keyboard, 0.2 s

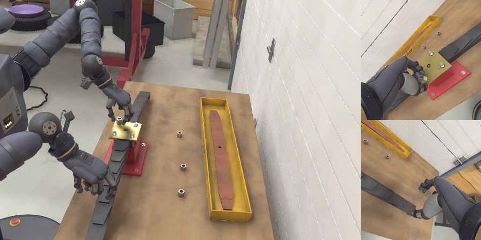R -168 691 716, 0 100 0, 100 0 -10, 61, tips 15 9 125, 24 85 126, 6 85 126, -10 40 66, -22 39 60. L -166 744 1153, -1 100 0, -98 -1 20, 26, tips 15 -26 124, 24 -67 125, 6 -68 125, -10 -40 66, -21 -39 60. Base. Camera 892, 5 53 85, 100 -8 0

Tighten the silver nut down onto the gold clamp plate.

L> q24 x1
